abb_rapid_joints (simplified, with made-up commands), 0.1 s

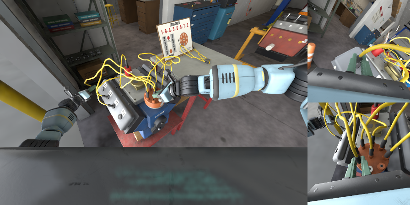R joints 106 33 -114 109 52 -26 45, 499 -12 998, 41 62 -67, 83 -55 0, 15. L joints 44 31 -10 44 127 -35 -73, 672 443 890, 93 -33 -13, -23 -85 48, 14. Torso joints 498. Base. Head 0 52. Camera 115 0 1416, 62 0 -79, 0 -100 0
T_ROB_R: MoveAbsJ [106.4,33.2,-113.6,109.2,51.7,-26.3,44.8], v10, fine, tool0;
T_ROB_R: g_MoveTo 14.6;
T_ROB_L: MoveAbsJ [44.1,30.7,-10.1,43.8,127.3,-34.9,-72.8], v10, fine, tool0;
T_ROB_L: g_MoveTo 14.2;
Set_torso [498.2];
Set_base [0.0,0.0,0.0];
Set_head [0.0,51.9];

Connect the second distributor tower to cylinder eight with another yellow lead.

T_ROB_R: MoveAbsJ [105.2,33.2,-113.3,108.9,50.5,-26.3,45.2], v50, fine, tool0;
T_ROB_R: g_MoveTo 7.8;
T_ROB_L: MoveAbsJ [45.3,29.1,-9.7,40.8,127.7,-35.7,-75.3], v150, fine, tool0;
T_ROB_L: g_MoveTo 0.8;
Set_base [0.1,-0.1,0.0];
